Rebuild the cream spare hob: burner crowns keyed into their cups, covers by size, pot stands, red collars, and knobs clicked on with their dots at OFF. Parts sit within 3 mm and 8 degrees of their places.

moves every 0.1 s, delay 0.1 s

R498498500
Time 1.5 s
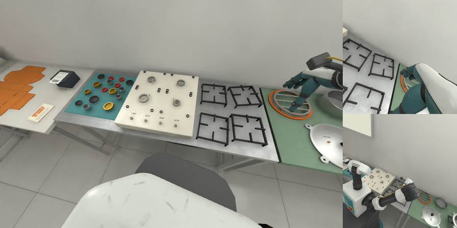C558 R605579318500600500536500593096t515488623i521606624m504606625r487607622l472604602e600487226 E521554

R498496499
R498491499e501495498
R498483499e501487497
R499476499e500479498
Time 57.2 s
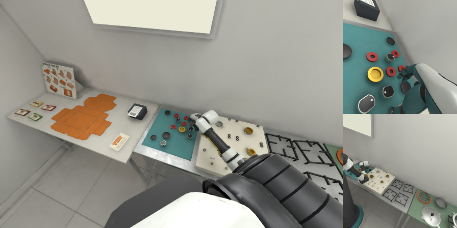C549 R532670370501600500445501583067t515506625i524588625m506588626r490540566l479539559e574623275 E474549

R457514504501471501500
R470511503501480501500
R483507501500489500500
R492504500500494500500
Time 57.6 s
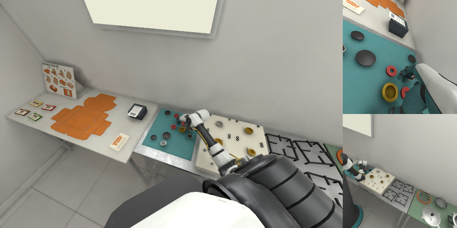C549 R522675371500600500426500567067t515506625i524588625m506588626r490540566l479539559e563626280 E474549

hold
hold
hold
R500503500
R500507500
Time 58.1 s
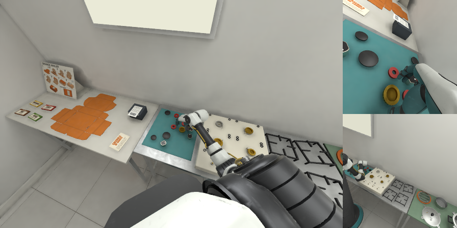C549 R522675371500600500425500566067t515506625i524588625m506588626r490540566l479539559e562626280 E474549

R500511499
R500511499
R499511499
R499510500
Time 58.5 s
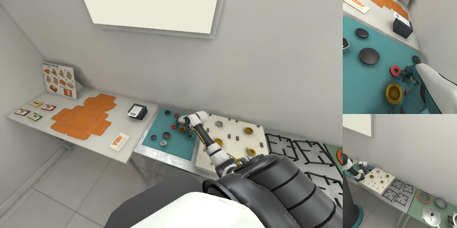C549 R522680371500600500425500566067t515506625i524588625m506588626r490540566l479539559e561626280 E474549

R499507499
R499505499
hold
hold
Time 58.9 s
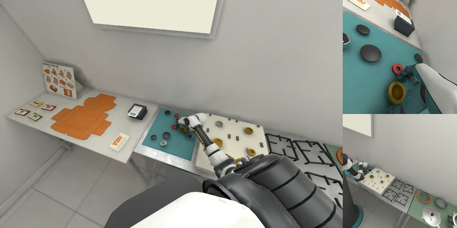C549 R522683371500600500425500566067t515506625i524588625m506588626r490540566l479539559e560627280 E474549

hold
Rt500504500i500495500m500495500
R500498499
Rt500504500i500495500m500495500
Rt500504500i500495500m500495500
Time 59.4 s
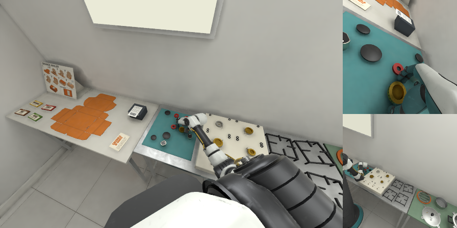C549 R522683371500600500425500566058t515510625i524583625m506583626r490540566l479539559e560627280 E474549

R499498500t500504500i500495500m500495500
Rt500504500i500495500m500495500
Rt500504500i500495500m501494500
Rt500504500i500495500m501494500
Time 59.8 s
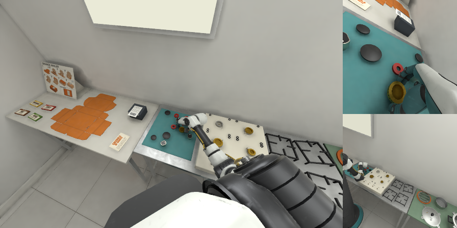C549 R522683371500600500425500566048t515514625i524577626m506577626r490540566l479539559e560627280 E474549

Rt500504500i500495500m500494500
Ri500498500m500498499
R500498499t501512498i499494499m500494498r500501498l500500498
R500496499t501521496i499491498m500491497r500500497l501500497
R500494499t502524495i499489497m499489496
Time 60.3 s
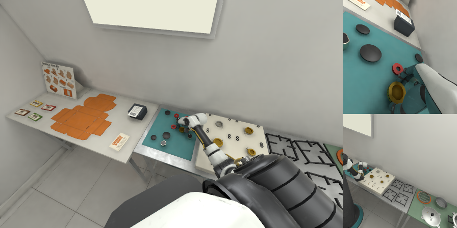C549 R522683371500600500425500566044t515516624i524575626m507575625r490540565l479539558e560627280 E474549

R500490499500501500500t501524495i499487497m499487496r500500497l501501497
R503484499500504500500r500500497
R506477500500508500500i498487498l500500498
R512472500500514500500m500488497r500500497l500500498
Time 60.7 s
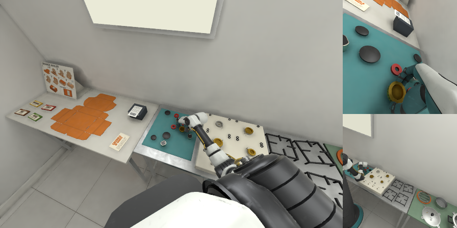C549 R523678371500600500429500570043t515516624i524574625m506574625r490540561l479540555e562626279 E474549

R519471500500520500500
R528475501500529500500t501524495r500501497l500501498
R534478502500535499500
R537481502500540500500
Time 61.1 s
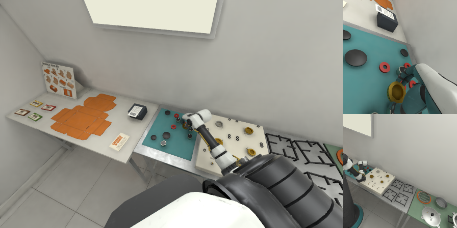C549 R531670372500600500451500587043t515516624i524574625m506574625r490541558l479540553e570625275 E474549

R538483502500541500500r499501498l500501499
R539486502499542500500
R539488503499542499500
R538490503500541499500
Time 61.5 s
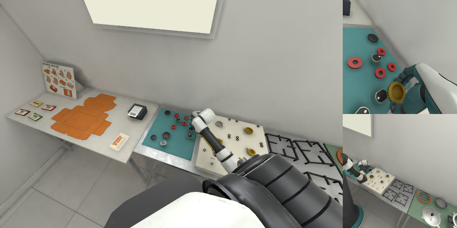C549 R548663373499600499510501600043t515516624i524574625m506574625r490542557l478541552e573624274 E474549

R537491502500540499500r500502499l500500499
R537493502500540499500
R539494502499541499500
R540495503499542499500
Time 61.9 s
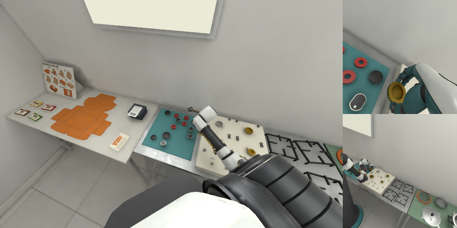C549 R561661374499600500554500584043t515516624i524574625m506574625r490543556l478542551e573623278 E474549

R540495502499542500500
R540496502499543500500
R539498502499542500500
R537500502499539499500
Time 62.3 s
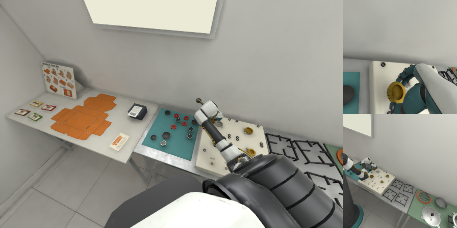C549 R576660375498600500590501543043t515516624i524574625m506574625r490543556l478541551e572619287 E474549

R532502502499534499500
R525503501500528499500
R519504500500521500500
R511503499500513500500
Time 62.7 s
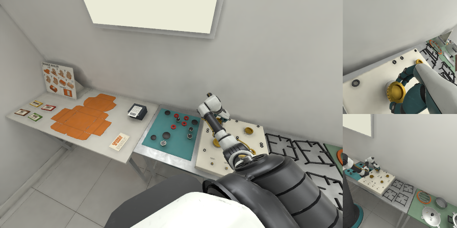C549 R589662376499600500600501499042t515516624i524574625m506573625r490543556l478541551e569616295 E474549

R505501499
R501499499500502499500
hold
hold
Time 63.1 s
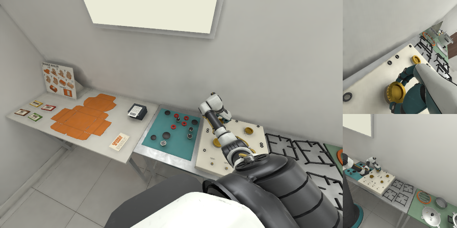C549 R590663376499600500600501493042t515516624i524574625m506573625r490543556l478541551e568615297 E474549

hold
R500499499500499500500
R500501498500498500500
R500502497501497499500
R500503497501497499500
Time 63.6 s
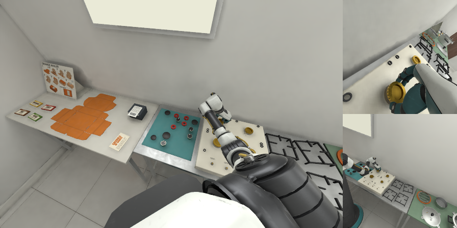C549 R590664376499600500600501495042t515516624i524574625m506573625r490543556l478541551e569616296 E474549

R499503497
R499502498
R499501499
R499502500
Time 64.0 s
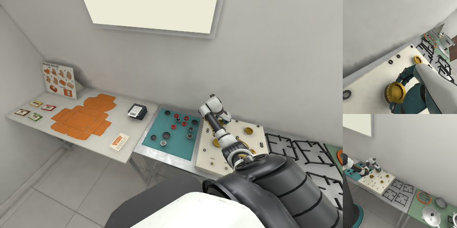C549 R591666376500600500600500497042t515516624i524574625m506573625r490543556l478541551e569616295 E474549

R499502500
R499502499
R499501499
R499502499
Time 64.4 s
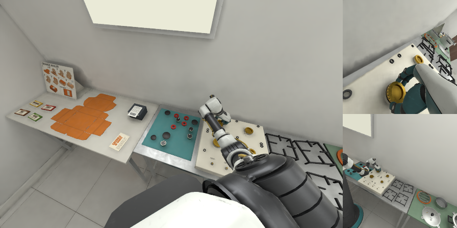C549 R590667376500600500600500497042t515516624i524574625m506573625r490543556l478541551e568617295 E474549

hold
R499501499
hold
hold
